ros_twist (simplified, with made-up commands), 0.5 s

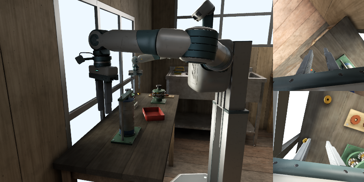R 459 -686 913, 0 1 -100, -99 13 1, 54. L 605 460 1079, 0 0 -100, 65 -76 0, 40. Base. Camera 500 1207 1323, -2 -97 -23, -100 3 -1

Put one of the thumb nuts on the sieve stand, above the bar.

right_twist: {linear: {x: -0.050, y: -0.217, z: -0.075}, angular: {x: 0.00, y: 0.01, z: -0.02}}
right_gripper: {position: 0.054}
left_twist: {linear: {x: 0.000, y: -0.001, z: 0.000}, angular: {x: 0.00, y: 0.00, z: 0.00}}
left_gripper: {position: 0.040}
cmd_vel: {linear: {x: 0.000, y: 0.000}, angular: {z: 0.000}}
